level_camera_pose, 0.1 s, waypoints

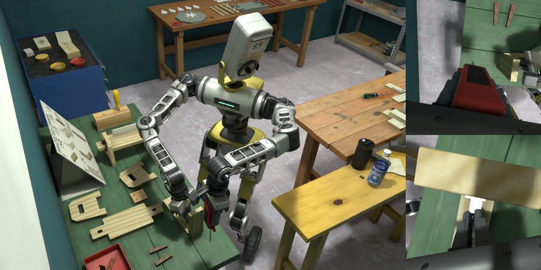R -39 1123 867, 25 95 -17, -52 -1 -85, 7. L 42 933 737, -8 100 -3, -40 0 92, 42. Base. Camera 1988, 1 63 78, 100 -1 0
R490781467525595483448499415007 L510733434492600497460500592042 B500500500

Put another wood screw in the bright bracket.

R490781467525595483448499415004 L510733434492600497460500592032
